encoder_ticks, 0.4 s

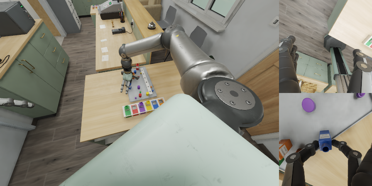R joints 89 39 -116 80 -63 5 11, 572 -289 924, -2 3 -100, -52 85 4, 25, tips 0 -23 145, 23 102 129, 0 20 147, -23 102 129. L joints 144 41 -132 110 -75 35 -121, 491 269 1253, 0 0 -100, 0 -100 0, 126, tips 0 76 145, 23 -74 147, 0 -74 147, -23 -74 147. Torso joints 864. Base. Head -38 57. Camera 111 -43 1577, 43 -34 -84, -62 -79 0
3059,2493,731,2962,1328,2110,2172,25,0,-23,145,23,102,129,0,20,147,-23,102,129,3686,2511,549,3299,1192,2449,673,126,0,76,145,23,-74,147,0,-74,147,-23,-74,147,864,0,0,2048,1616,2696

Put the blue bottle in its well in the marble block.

3084,2527,735,3020,1307,2102,2168,8,0,-7,139,23,96,134,0,-5,136,-23,96,134,3687,2511,549,3301,1192,2448,674,126,0,76,145,23,-74,147,0,-74,147,-23,-74,147,864,0,0,2048,1616,2696
